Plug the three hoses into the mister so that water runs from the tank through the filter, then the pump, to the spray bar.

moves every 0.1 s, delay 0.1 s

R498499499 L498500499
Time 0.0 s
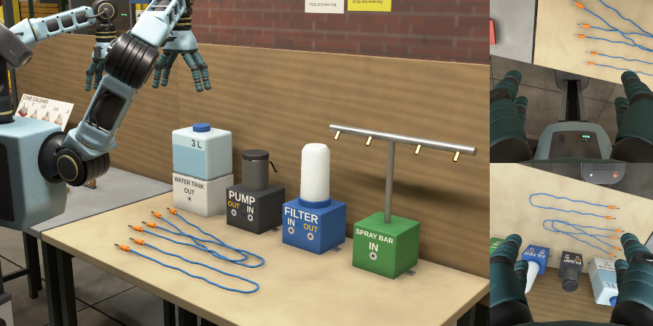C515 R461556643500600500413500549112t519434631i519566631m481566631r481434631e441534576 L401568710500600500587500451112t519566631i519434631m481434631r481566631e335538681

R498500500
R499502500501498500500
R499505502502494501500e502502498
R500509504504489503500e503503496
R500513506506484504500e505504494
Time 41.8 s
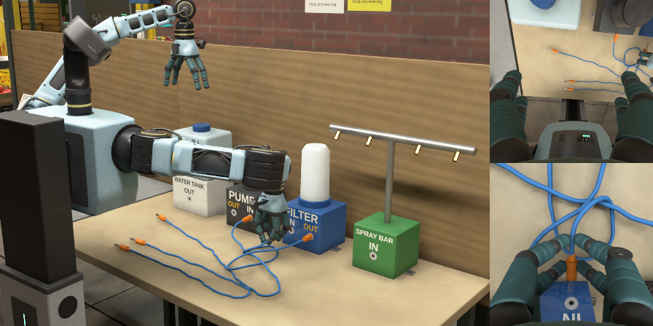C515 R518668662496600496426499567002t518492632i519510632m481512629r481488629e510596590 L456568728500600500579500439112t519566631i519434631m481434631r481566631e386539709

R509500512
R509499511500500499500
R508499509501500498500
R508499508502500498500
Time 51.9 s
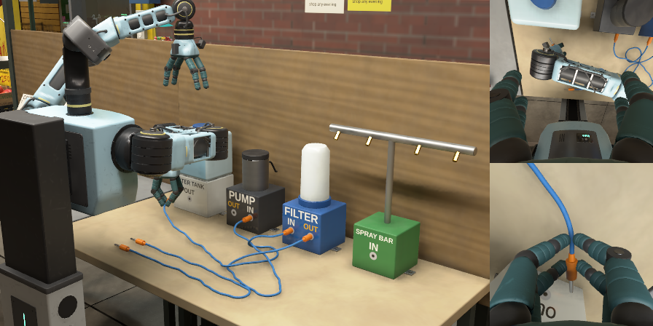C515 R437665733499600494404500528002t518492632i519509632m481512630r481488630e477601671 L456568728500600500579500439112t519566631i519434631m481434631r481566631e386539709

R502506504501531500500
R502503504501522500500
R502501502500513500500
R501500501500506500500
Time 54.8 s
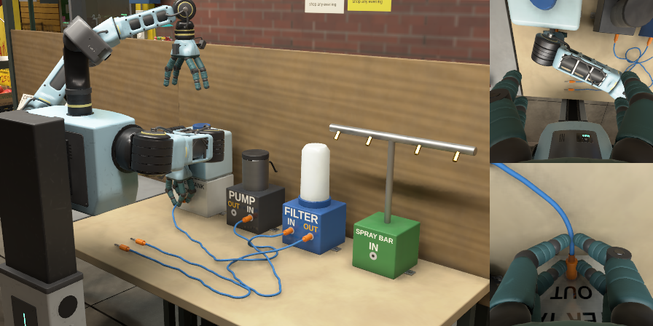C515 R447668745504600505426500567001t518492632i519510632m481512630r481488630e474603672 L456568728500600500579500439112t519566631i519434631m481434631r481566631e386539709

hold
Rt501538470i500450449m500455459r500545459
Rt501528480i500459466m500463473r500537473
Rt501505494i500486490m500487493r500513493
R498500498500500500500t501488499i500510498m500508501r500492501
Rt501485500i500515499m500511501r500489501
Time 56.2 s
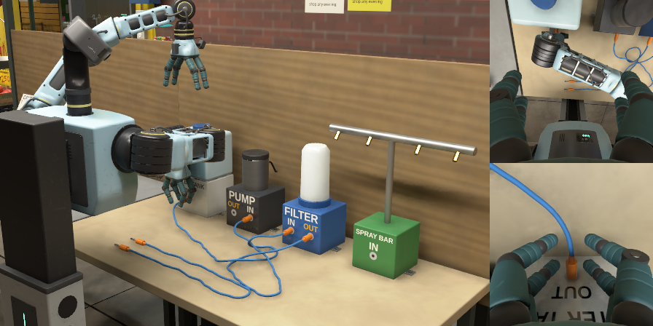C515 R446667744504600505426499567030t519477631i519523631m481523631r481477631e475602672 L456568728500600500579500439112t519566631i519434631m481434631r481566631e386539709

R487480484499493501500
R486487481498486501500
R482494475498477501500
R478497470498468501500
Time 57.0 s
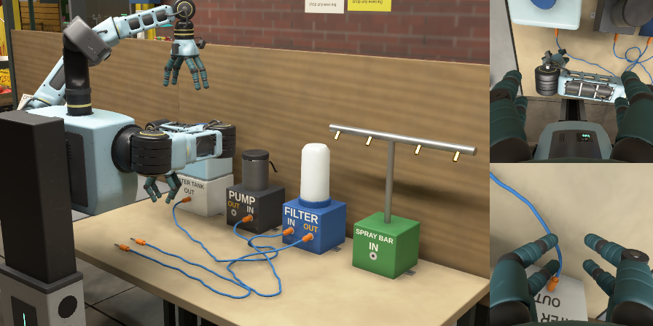C515 R433659727501600503403500523030t519477631i519523631m481523631r481477631e483598668 L456568728500600500579500439112t519566631i519434631m481434631r481566631e386539709

R468500457496459500500
R467500456496459499500
R466500455496459499500
R466499455496459499500
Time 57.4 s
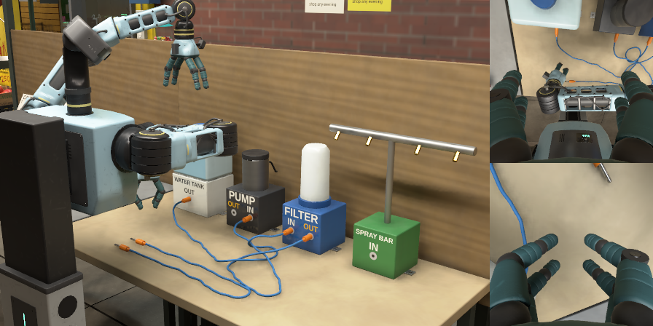C515 R424659714500600500402500478030t519477631i519523631m481523631r481477631e483597667 L456568728500600500579500439112t519566631i519434631m481434631r481566631e386539709

R469500459497462499500
R473500465498468499500
R481500475498478499500
R488499485499487499500
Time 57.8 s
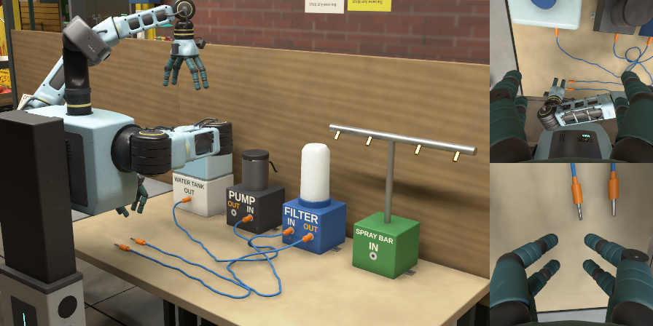C515 R412659697503600497427501431030t519477631i519523631m481523631r481477631e480597669 L456568728500600500579500439112t519566631i519434631m481434631r481566631e386539709

R495499493499494500500
hold
R499500499
hold
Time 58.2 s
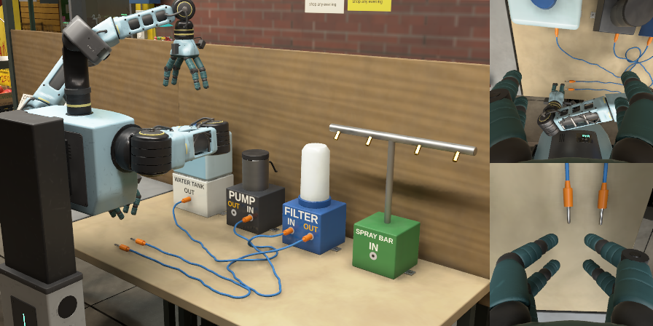C515 R409659693504600497436500423030t519477631i519523631m481523631r481477631e478597670 L456568728500600500579500439112t519566631i519434631m481434631r481566631e386539709

hold
hold
B499499500
B494492500
B486480500
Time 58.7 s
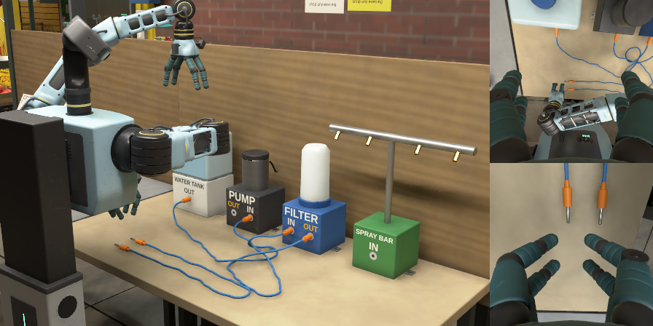C515 R409659693504600496436500423030t519477631i519523631m481523631r481477631e478597670 L456568728500600500579500439112t519566631i519434631m481434631r481566631e386539709

B478468500
B473462500
B473462500
B478469500
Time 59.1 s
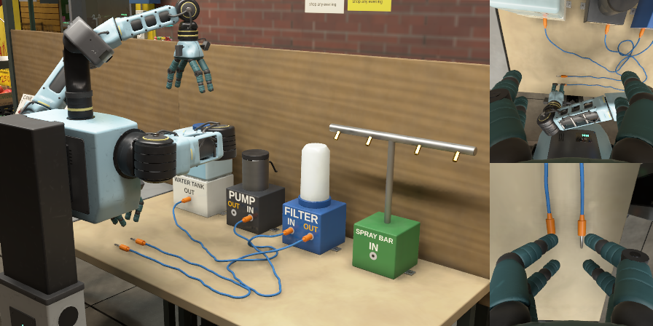C515 R414659676504600497436500423030t519477631i519523631m481523631r481477631e483597656 L461567710500600500579500439112t519566631i519434631m481434631r481566631e390539695

B487481500
hold
hold
hold
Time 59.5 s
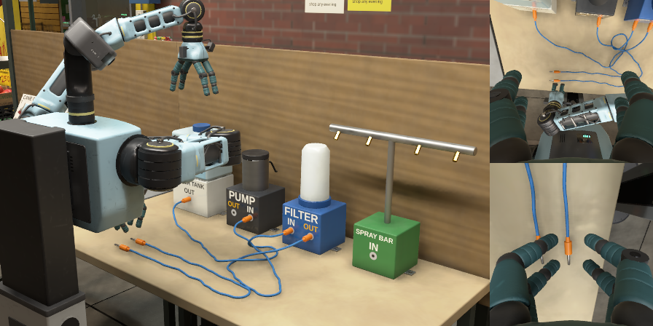C515 R417659668504600497436500423030t519477631i519523631m481523631r481477631e486597646 L463568703500600500579500439112t519566631i519434631m481434631r481566631e394539685

hold
hold
hold
hold
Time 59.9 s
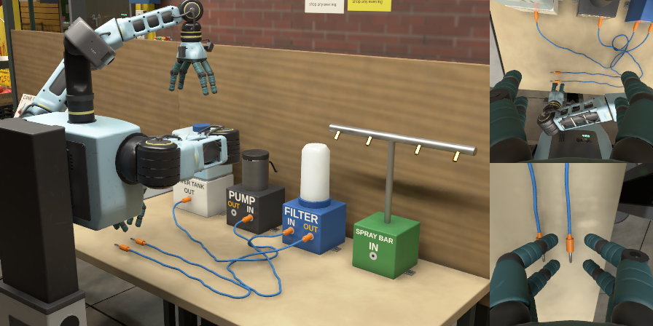C515 R416659669504600496436500423030t519477631i519523631m481523631r481477631e486597646 L463567703500600500579500439112t519566631i519434631m481434631r481566631e393539685

hold
hold
hold
hold
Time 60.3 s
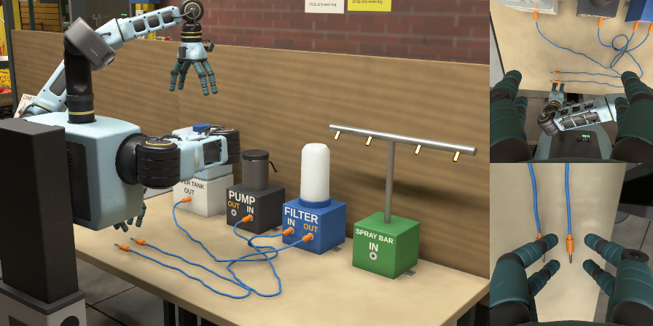C515 R416659669504600496436500423030t519477631i519523631m481523631r481477631e486597646 L463568704500600500579500439112t519566631i519434631m481434631r481566631e394539685

hold
R500507499
R500516501500499500500
R501527502
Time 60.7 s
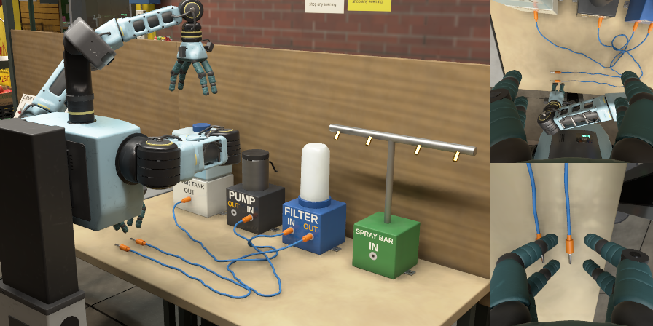C515 R416660669504600496436500423030t519477631i519523631m481523631r481477631e486597646 L463568703500600500579500439112t519566631i519434631m481434631r481566631e393539685

R501534501500499499500t500504500i500496500m500496500r500504500
R501536500
R500533500501499500500t500501500i500499500m500499500r500501500
R500525499t500510497i500486495m500486495r500515495
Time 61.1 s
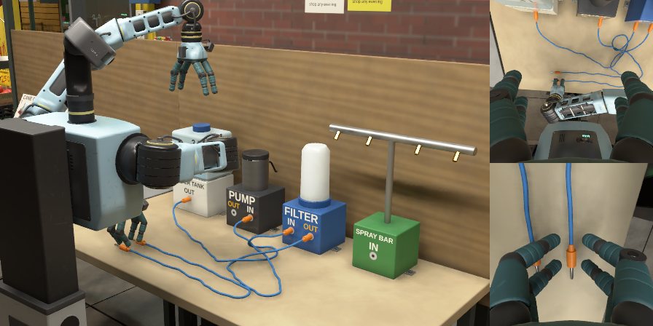C515 R417673669505600496437500422023t519480631i519520631m481520631r481480631e484603646 L463568704500600500579500439112t519566631i519434631m481434631r481566631e393539685

R500516499t500501500i500499500m500499500r500501500
R500508499t500510497i500486495m500486495r500514495
Rt500496501i500505502m500505502r500495502
Rt500497501m500505502r500495502
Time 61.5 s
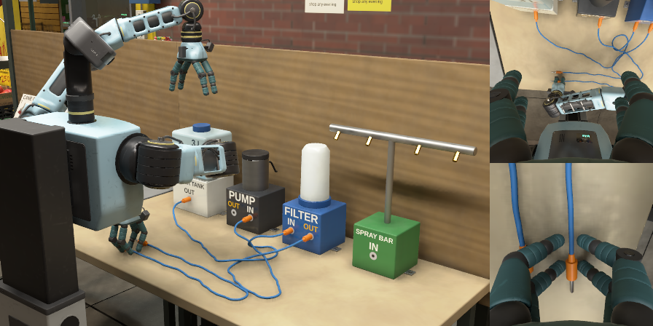C515 R417678670504600497437500422009t519486629i519512628m481514629r481486629e484606645 L463568704500600500579500439112t519566631i519434631m481434631r481566631e393539685

Rt500501502i500502503r500495502
Rt500503501m500503502
Rm500503501r500497501
Rt500505500i500496500
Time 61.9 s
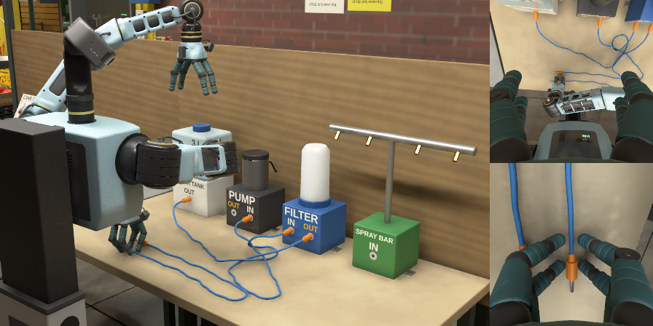C515 R417678669504600497438500422012t519486631i519514631m481516630r481484630e484606645 L463568703500600500579500439112t519566631i519434631m481434631r481566631e393539685

Rt500505500i500495500
Rt500505500
Rt500505500i500495500
Rt500505500i500495500
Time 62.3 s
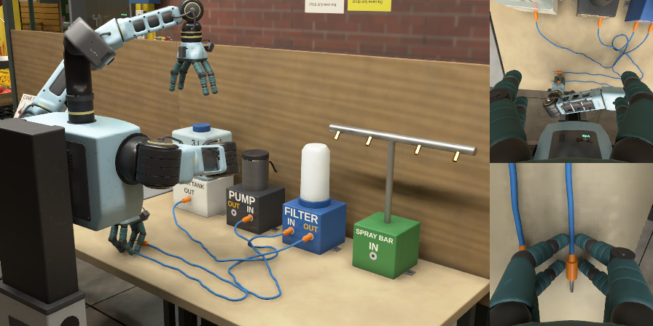C515 R417678669504600497438500422004t519491631i519511631m481516630r481484630e484606645 L463568703500600500579500439112t519566631i519434631m481434631r481566631e393539685

Rt500506500i500494500
Rt500505499i500496499
Rt500517491i500476487m500479491r500521491
Rt500530480i500458468m500460475r500540475
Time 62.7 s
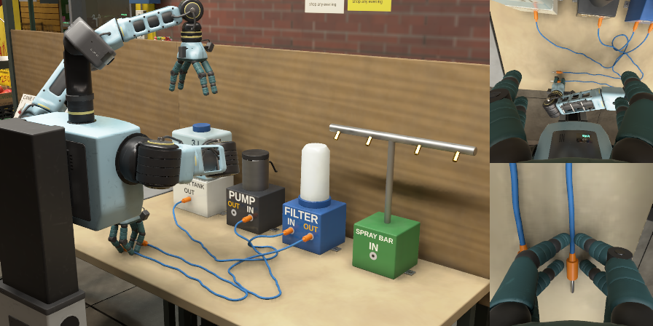C515 R417678670504600497438500422003t519492633i519511633m481518631r481483631e484606645 L463568703500600500579500439112t519566631i519434631m481434631r481566631e393539685

Rt500538468i500450449m500452459r500548458
Rr500545460
Rm500456461
Rt500538469
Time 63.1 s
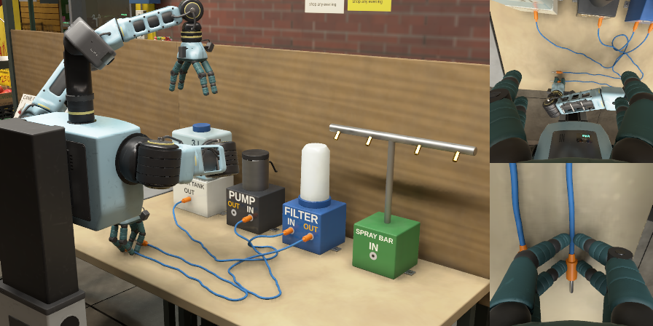C515 R417678670505600497438500422002t519492632i519510632m481512629r481488629e484606646 L463568704500600500579500439112t519566631i519434631m481434631r481566631e393539685

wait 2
R499494499
R499485499
R500471500
R502461500500502500500
R508458503500507500500
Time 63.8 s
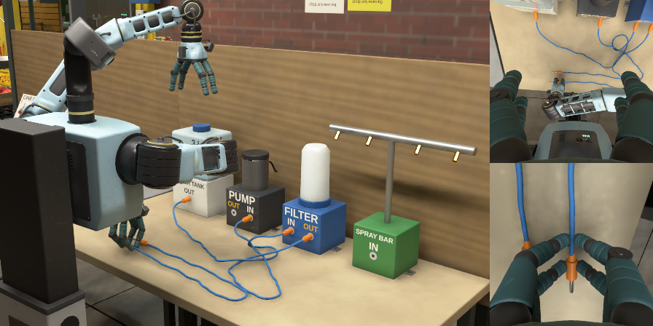C515 R417673670504600497438500422002t519492632i519510632m481512629r481488629e485604646 L463568704500600500579500439112t519566631i519434631m481434631r481566631e393539685

R517462508500514500500
R530474515499524500500
R541487520499532500500e524492484
R549496524499538500500e524495482
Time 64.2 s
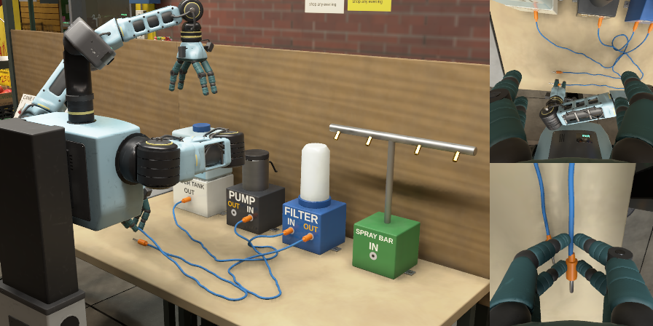C515 R422660672503600496426500433002t519492632i519510632m481512629r481488629e490598643 L463568703500600500579500439112t519566631i519434631m481434631r481566631e393539685

R551499525500540499500
R552500525500541499500
R552500525500541499500
R552500525500542500500
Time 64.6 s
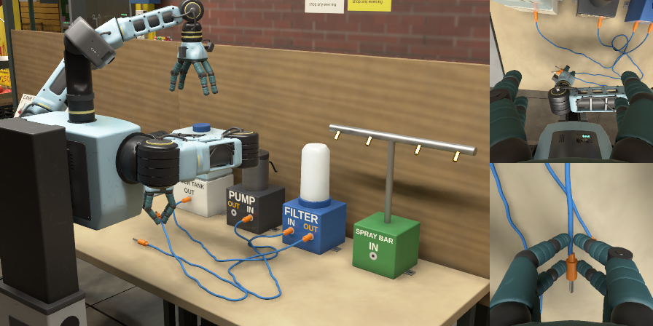C515 R440659682501600494403499476002t519492632i519510632m481512629r481488629e498597637 L463568704500600500579500439112t519566631i519434631m481434631r481566631e393538685

R551501525501542500500
R551507524501541499500
R550514524500540499500e505503494
R545519522500537499500e501508498
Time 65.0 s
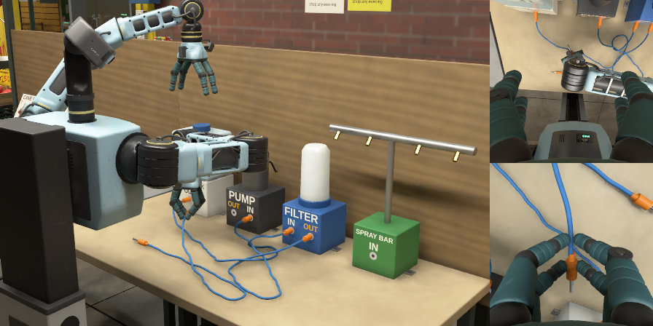C515 R459660692497600494404499528002t519492632i519510632m481512629r481488629e503598632 L463568703500600500579500439112t519566631i519434631m481434631r481566631e393538685

R539520520501532499500e499508500
R527515514501522499500
R516508508501513499500
R507502503
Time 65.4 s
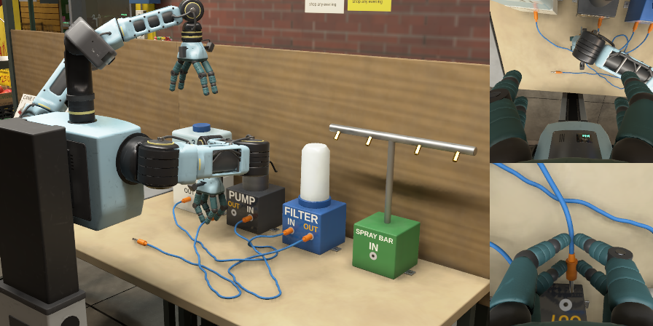C515 R474667699496600495423500564002t519492632i519510632m481512629r481488629e503601631 L463568704500600500579500439112t519566631i519434631m481434631r481566631e393538685

hold
hold
hold
R498500500500500500500
hold
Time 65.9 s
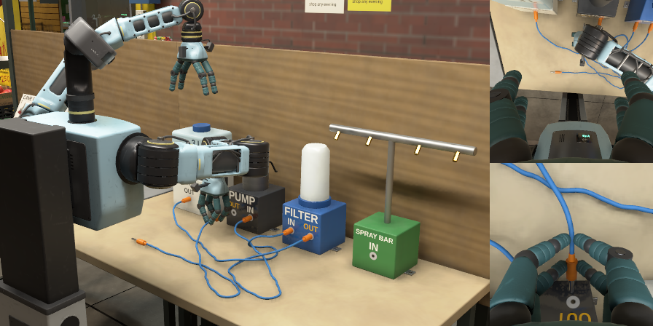C515 R476667700496600496426500567002t519492632i519510632m481512629r481488629e503601631 L463568703500600500579500439112t519566631i519434631m481434631r481566631e393538685

R500500502
R504500506
R506500510
R508500511
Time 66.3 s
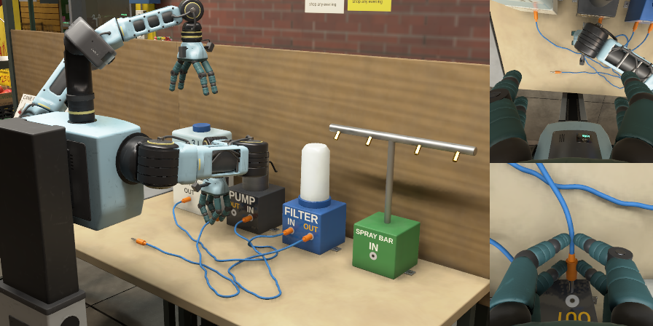C515 R477668702496600496426500567002t519492632i519510632m481512629r481488629e503601632 L463568703500600500579500439112t519566631i519434631m481434631r481566631e393538685

R508499510
R508499509
R508499508501500499500
R509500509502500498500
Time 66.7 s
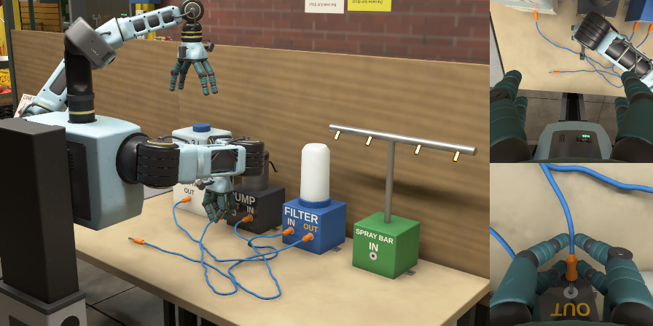C515 R480668706496600496426500567002t519492632i519510632m481512629r481488629e500602634 L463568703500600500579500439112t519566631i519434631m481434631r481566631e393538685

R509500510503500497500
R510500510504500496500
R511499512
R512500513
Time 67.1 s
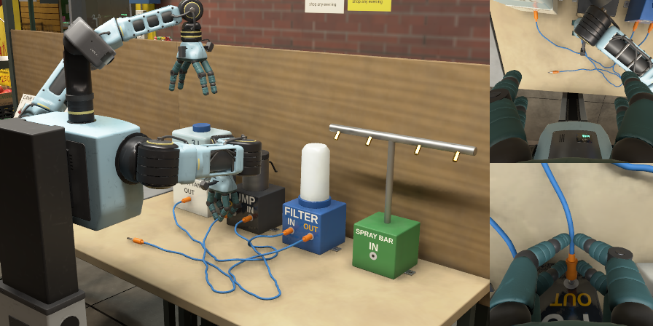C515 R483668709499600498426500567002t519492632i519510632m481512629r481488629e499602635 L463567703500600500579500439112t519566631i519434631m481434631r481566631e393538685

R513499514
R510500511
R505500506
R501500502
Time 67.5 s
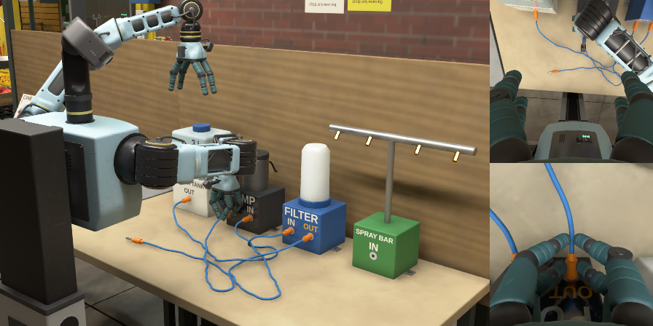C515 R485668711499600499426500567002t519492632i519510632m481512629r481488629e497602637 L463567703500600500579500439112t519566631i519434631m481434631r481566631e394539685

R499500499
R498500498
R497500497
hold
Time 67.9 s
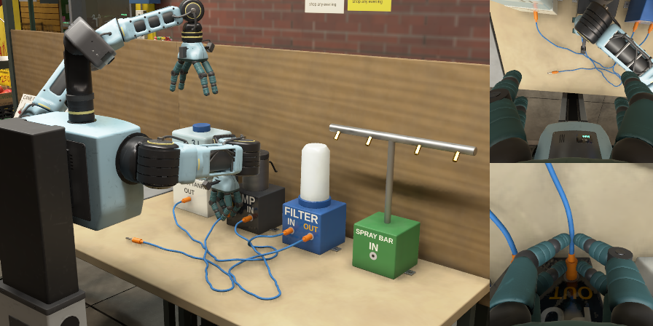C515 R485668711500600499426500567002t519492632i519510632m481512629r481488629e498602636 L464568704500600500579500439112t519566631i519434631m481434631r481566631e394539685

hold
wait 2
R499499499
hold
hold
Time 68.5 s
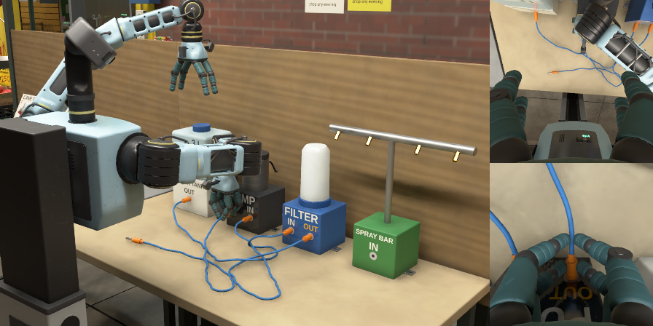C515 R485668711500600500426500567002t519492632i519510632m481512629r481488629e499602636 L463568704500600500579500439112t519566631i519434631m481434631r481566631e393538685

hold
R499499499
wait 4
Rt500533474i500454458m500459467r500541467
Rt500515489i500474482m500477487r500523487
Rt500493498i500503497m500502500r500498500
Rt500486500i500513500m500510502r500490502
Rt500485501i500516501m500511502r500488502
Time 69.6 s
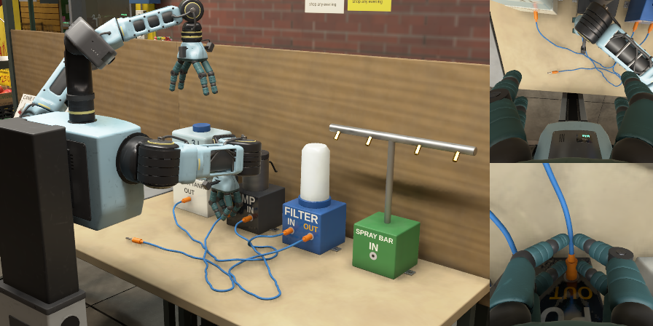C515 R485668711500600500426500567003t519490630i519509630m481513629r481487629e498602636 L463568704500600500579500439112t519566631i519434631m481434631r481566631e393538685

Rm500511502r500488502
Rt500496500i500506501m500505501r500495501
Rt500501500i500501500m500501500r500499500
R497497497r500502500
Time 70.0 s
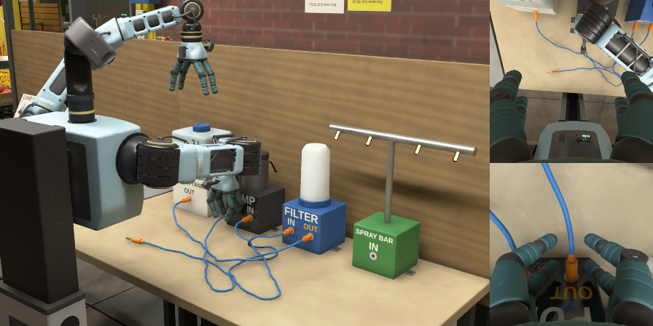C515 R485668710500600500426500567032t519476631i519523631m481524631r481476631e499602636 L463568703500600500579500439112t519566631i519434631m481434631r481566631e393538685

R494493494t500501500
R490486491m500499500
R488479488
R485479487500495500500
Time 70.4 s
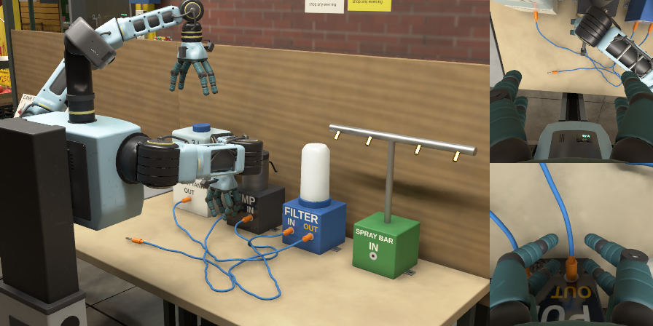C515 R483666709500600500426500567030t519477631i519523631m481523631r481477631e500601635 L463568704500600500579500439112t519566631i519434631m481434631r481566631e393538685

R482484488499488501500
R474491489499478501500
R465496487498468501500
R458499486499460501500e495499506
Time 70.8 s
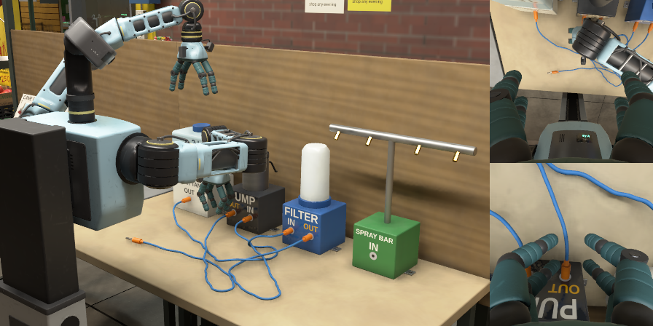C515 R477660705499600500418500557030t519477631i519523631m481523631r481477631e502599633 L463568703500600500579500439112t519566631i519434631m481434631r481566631e393538685

R454499485499456501500e493498508
R452499483498455500500e491499509
R451499481498455500500e489500511
R449499480498455500500e487500512
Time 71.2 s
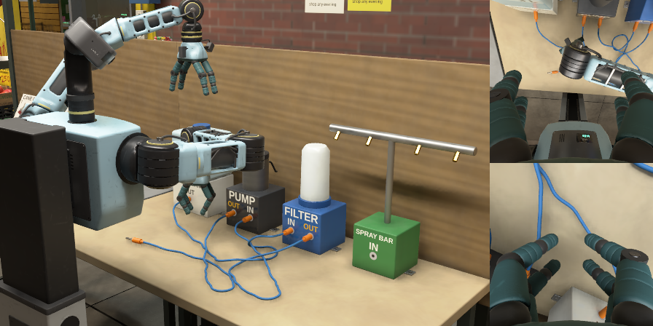C515 R461659699500600498400500508030t519477631i519523631m481523631r481478631e500598635 L463568703500600500579500439112t519566631i519434631m481434631r481566631e393538685

R448499479498455500500e485498514
R447504477498454500500
R447511476499454500500
R450516478499458500500
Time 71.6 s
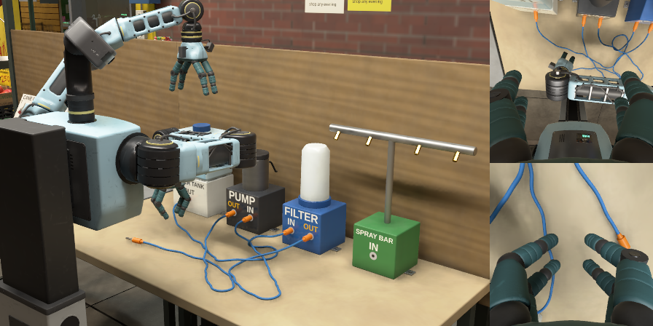C515 R443660692502600496412500452030t519477631i519523631m481523631r481478631e495598640 L463568703500600500579500439112t519566631i519434631m481434631r481566631e393539685

R455518480499462500500
R466515484499472500500
R478509490500482500500
R489503495500491500500
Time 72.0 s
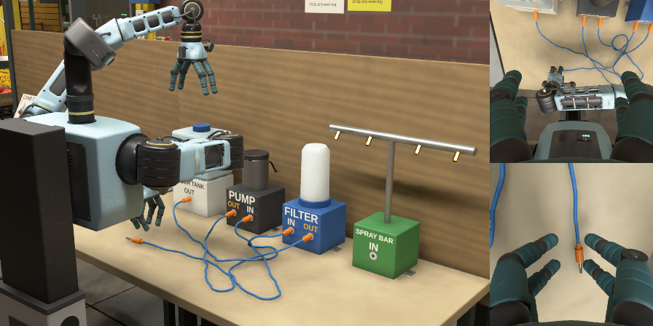C515 R427666684505600497444500417030t519477631i519523631m481523631r481478631e487601645 L463568704500600500579500439112t519566631i519434631m481434631r481566631e394539685

hold
hold
R500500499
hold
hold
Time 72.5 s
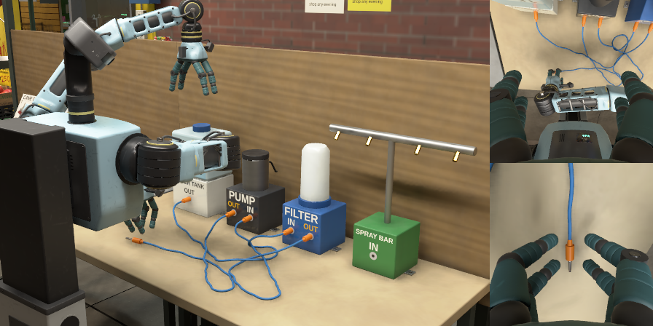C515 R424667683505600497451500413030t519477631i519523631m481523631r481478631e486601645 L463568704500600500579500439112t519566631i519434631m481434631r481566631e394539685

R500504499
R500511500500501499500t500502500i500498500m500499500r500502500
R501520501t500505499i500492498m500493498r500508498
R501527501t500518493i500473489m500473489r500527488
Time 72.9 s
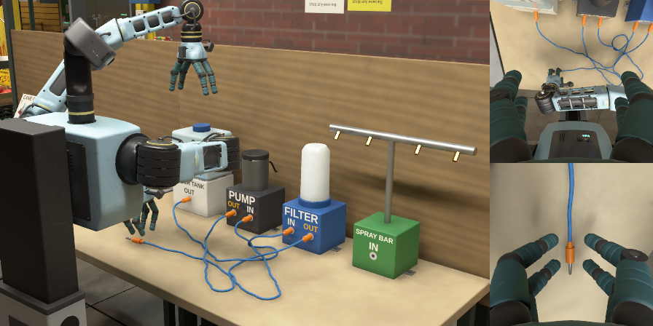C515 R424669683505600497451500413028t519478631i519522631m481522631r481478631e485602645 L463568704500600500579500439112t519566631i519434631m481434631r481566631e393539685

R501526500501501500500t500507498i500489497m500489497r500512497
R500520500t500517493i500475488m500475488r500525488
R500511499t500492504i500512505m500511505r500488505
Rt500497504i500506506r500490505
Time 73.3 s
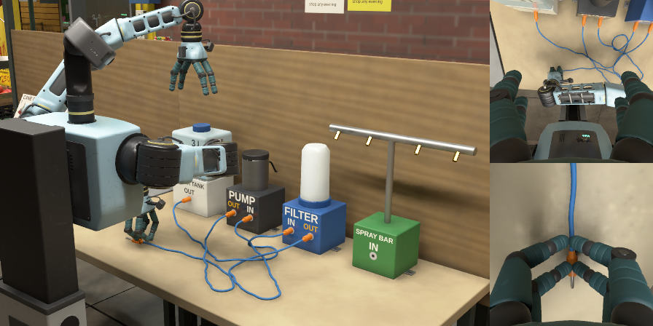C515 R424676684505600498450501413000t519492627i519503625m481508626r481493626e484606645 L463568703500600500579500439112t519566631i519434631m481434631r481566631e394539685

Rt500497504i500506506
Rt500502501
Rt500505500i500496501m500504502
Rt500505500i500495500
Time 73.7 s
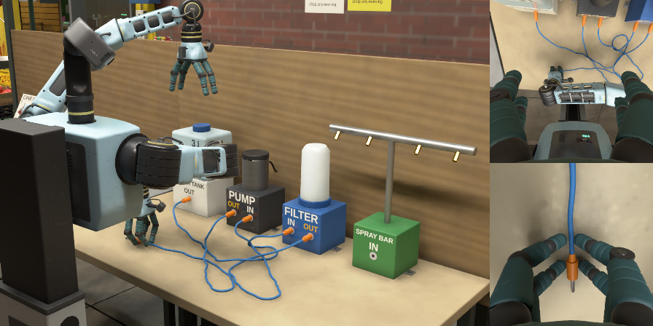C515 R425678684505600498450500413006t519488631i519510631m481517630r481486630e485607645 L463568704500600500579500439112t519566631i519434631m481434631r481566631e394539685

Rt500505500i500494500m500502501
Rt500506500i500493500
Rt500507499i500493499
Rt500511495i500484492m500489496r500512496
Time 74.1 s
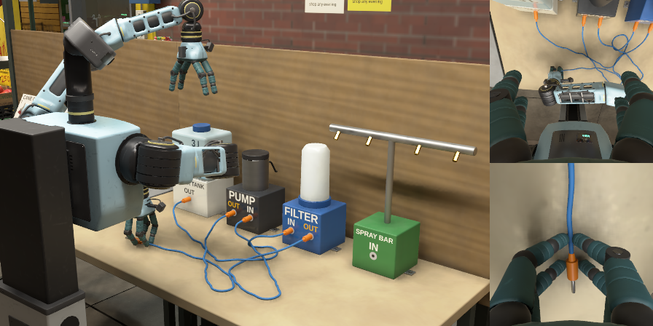C515 R425678684505600498450501413002t519490633i519509633m481517631r481485631e485607645 L463568703500600500579500439112t519566631i519434631m481434631r481566631e394539685

Rt500526485i500464475m500466482r500534481
Rt500537472i500451453m500453463r500546462
Rt500539469i500450447m500453459r500546457
hold
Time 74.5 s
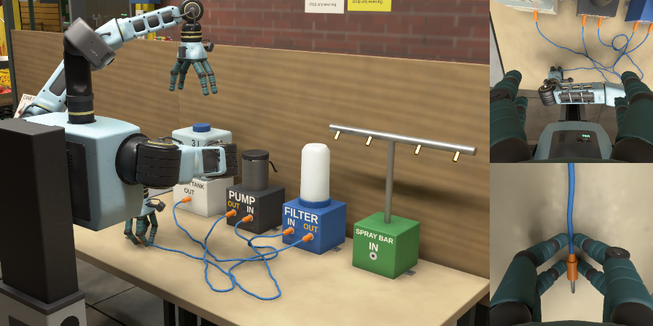C515 R425678684505600497450500413002t519491632i519509633m481513630r481488630e484607645 L463568703500600500579500439112t519566631i519434631m481434631r481566631e394539685

Ri500450447
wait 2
R500495500
R500486499e502490501
R500471499
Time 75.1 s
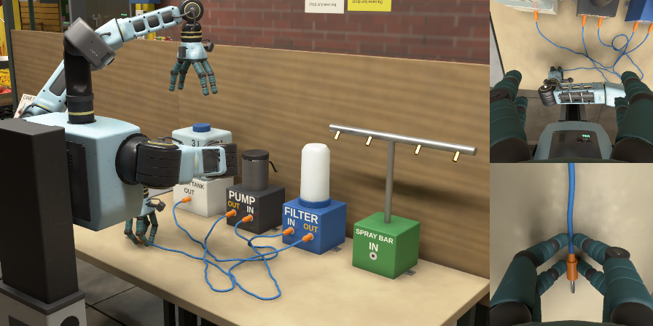C515 R425677684505600497450500414002t519491632i519508632m481513630r481488630e484607645 L463568704500600500579500439112t519566631i519434631m481434631r481566631e394539685

R502460497500501500500
R511457493500504500500
R523462487500509500500
R541475479500515500500
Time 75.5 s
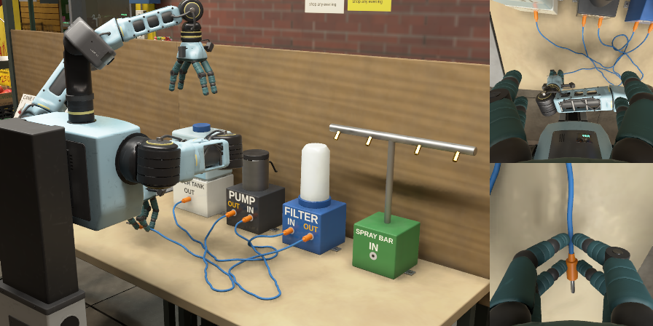C515 R427664683505600498447501415002t519491632i519508632m481513630r481488630e487600645 L463568704500600500579500439112t519566631i519434631m481434631r481566631e393539685

R556487472499520500500
R565496467499523500500e550493450
R569499465499525500500
R570500464499525500500
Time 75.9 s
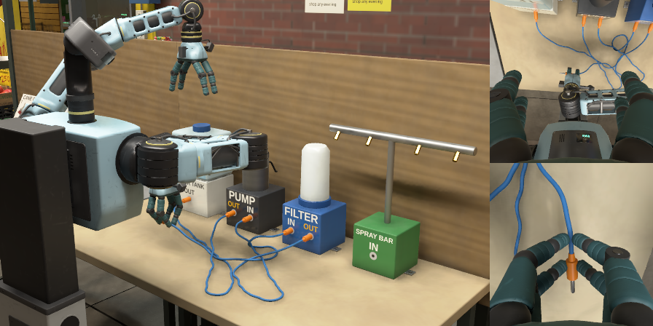C515 R447659674504600497428501430002t519491632i519508632m481513630r481488630e503597632 L463568704500600500579500439112t519566631i519434631m481434631r481566631e393539685

R570500463499526499500
R570500463499526499500
R571500464499526499500
R571500464499525499500
